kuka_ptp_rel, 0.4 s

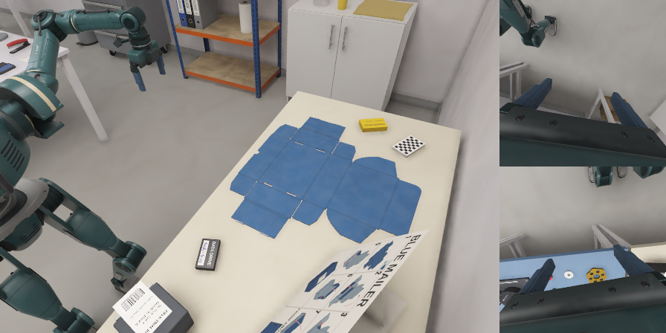R joints 111 73 -99 113 -80 98 -139, 393 -342 160, 0 0 -100, 0 100 0, 110. L joints 58 130 -54 110 112 -92 -13, 187 562 208, 0 0 -100, 0 100 0, 110. Torso joints 362. Base. Camera 949 -211 762, -32 63 -71, 91 40 -6

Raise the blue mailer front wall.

R: PTP_REL {A1 -0.02, A2 -0.13, A3 -0.02, A4 -0.08, A5 0.00, A6 -0.01, A7 0.04}
L: PTP_REL {A1 -0.07, A2 -0.12, A3 -0.01, A4 -0.12, A5 -0.04, A6 0.01, A7 -0.01}
SET_base({forward 7.1, left 22.4, turn_left -0.32})
